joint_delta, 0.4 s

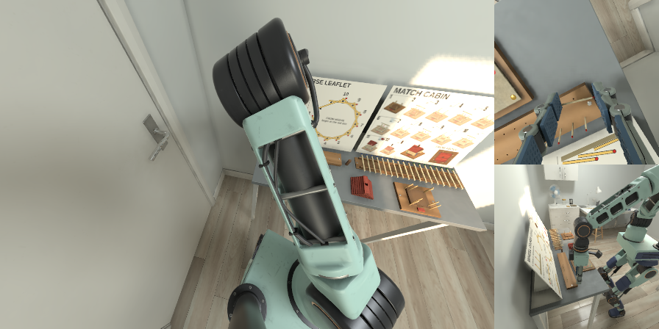R joints -67 46 -48 99 41 54 2, 461 276 73, 1 -1 -100, -2 100 -1, 46. Torso joints 326. Camera -18 169 649, 48 26 -84, 47 -88 0

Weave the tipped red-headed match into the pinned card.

R570399552579402459104496
